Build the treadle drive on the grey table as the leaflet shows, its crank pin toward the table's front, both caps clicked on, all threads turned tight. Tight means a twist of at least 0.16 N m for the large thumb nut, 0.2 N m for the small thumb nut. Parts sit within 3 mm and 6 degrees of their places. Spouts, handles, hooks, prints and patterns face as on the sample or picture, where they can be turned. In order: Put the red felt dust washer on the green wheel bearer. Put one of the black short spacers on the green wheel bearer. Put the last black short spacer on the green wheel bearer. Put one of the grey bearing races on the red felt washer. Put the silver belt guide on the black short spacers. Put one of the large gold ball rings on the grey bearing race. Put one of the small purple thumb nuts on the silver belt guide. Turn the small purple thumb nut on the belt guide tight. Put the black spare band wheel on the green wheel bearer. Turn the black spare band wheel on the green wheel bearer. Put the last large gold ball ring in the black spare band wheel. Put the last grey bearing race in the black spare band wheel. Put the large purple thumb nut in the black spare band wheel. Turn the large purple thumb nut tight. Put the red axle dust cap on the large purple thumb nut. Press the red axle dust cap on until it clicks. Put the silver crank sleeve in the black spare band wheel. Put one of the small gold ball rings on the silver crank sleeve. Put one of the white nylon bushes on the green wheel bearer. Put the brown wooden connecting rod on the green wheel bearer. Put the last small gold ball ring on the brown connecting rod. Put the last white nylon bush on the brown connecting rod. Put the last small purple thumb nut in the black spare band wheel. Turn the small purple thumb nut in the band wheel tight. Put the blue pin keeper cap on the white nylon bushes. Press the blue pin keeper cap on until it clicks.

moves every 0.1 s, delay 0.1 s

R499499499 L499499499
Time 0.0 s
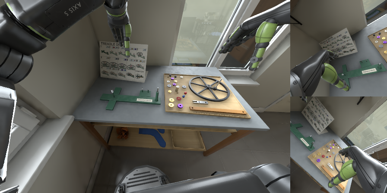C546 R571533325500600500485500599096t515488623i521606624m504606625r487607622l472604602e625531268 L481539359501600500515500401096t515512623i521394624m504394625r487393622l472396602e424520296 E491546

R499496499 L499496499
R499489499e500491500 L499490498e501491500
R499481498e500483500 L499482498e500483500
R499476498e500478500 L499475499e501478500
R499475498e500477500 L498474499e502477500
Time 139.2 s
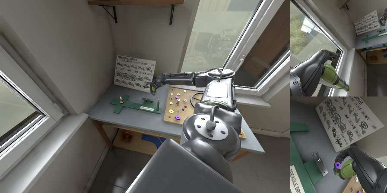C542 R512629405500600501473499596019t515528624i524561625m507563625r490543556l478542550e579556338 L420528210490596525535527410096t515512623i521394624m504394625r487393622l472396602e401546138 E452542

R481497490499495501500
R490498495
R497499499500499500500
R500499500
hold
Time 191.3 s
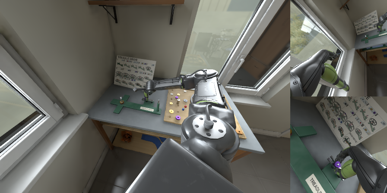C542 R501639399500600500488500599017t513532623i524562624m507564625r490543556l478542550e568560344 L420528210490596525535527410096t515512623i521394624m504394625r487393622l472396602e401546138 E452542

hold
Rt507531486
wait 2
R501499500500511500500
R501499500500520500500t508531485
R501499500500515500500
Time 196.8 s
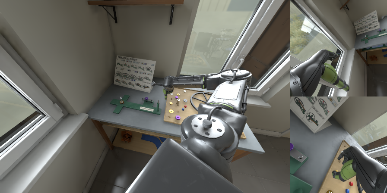C542 R543631398508600496525502597025t515519624i516575625m506543573r490540565l479539559e588553330 L420528210490596525535527410096t515512623i521394624m504394625r487393622l472396602e401546138 E452542

R551499497498506497500i500503500
R550498498499506496500
R550499498499506496500i500501500
R550499498499506497500
R550498498499506496500
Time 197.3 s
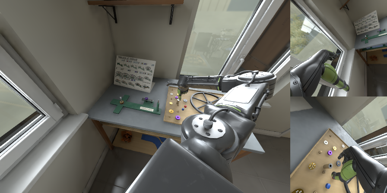C542 R572631397514599492536502593032t515514624i515579625m506543574r490540566l479539560e597550320 L420528210490596525535527410096t515512623i521394624m504394625r487393622l472396602e401546138 E452542

R550498497499506496500e508499488
R550499497499506496500
R550498498499507497500
R549498498499507497500
R549498498499506496500
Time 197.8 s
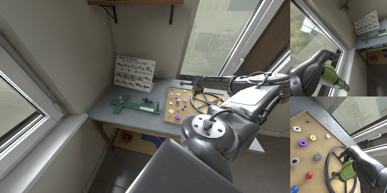C542 R603631395519597488548502588032t515514624i515579626m506543574r490540566l479539560e600548313 L420528210490596525535527410096t515512623i521394624m504394625r487393622l472396602e401546138 E452542

R548499498499506496500
R544499499499507496500
R537503499499506496500
R528511499500503497500
R519517499
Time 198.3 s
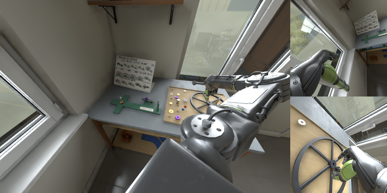C542 R628633395523596483558500582032t515514624i515579626m506543574r490540566l479539560e599549316 L420528210490596525535527410096t515512623i521394624m504394625r487393622l472396602e401546138 E452542

R509517500
R502512500
R500505500
hold
hold
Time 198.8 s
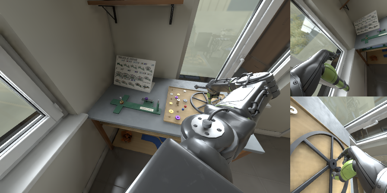C542 R632640394524596483558500581032t515514624i515579626m506543574r490540566l479539560e597551319 L420528210490596525535527410096t515512623i521394624m504394625r487393622l472396602e401546138 E452542

hold
hold
R498499500
R497499500
hold
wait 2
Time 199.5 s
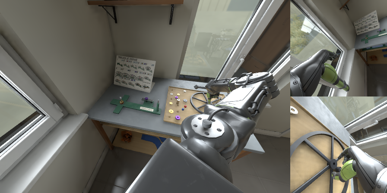C542 R632640394524596483558500581032t515514624i515579626m506543574r490540566l479539560e597551319 L420528210490596525535527410096t515512623i521394624m504394625r487393622l472396602e401546138 E452542

hold
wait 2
R501504502
R503510504499500500500
R502514504
R500515502
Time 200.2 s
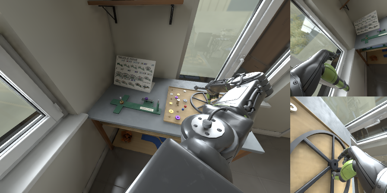C542 R633645396523596482558501581032t515514624i515579626m506543574r490540566l479539560e594553323 L420528210490596525535527410096t515512623i521394624m504394625r487393622l472396602e401546138 E452542

R500512501
R499507500
R499503500
hold
hold
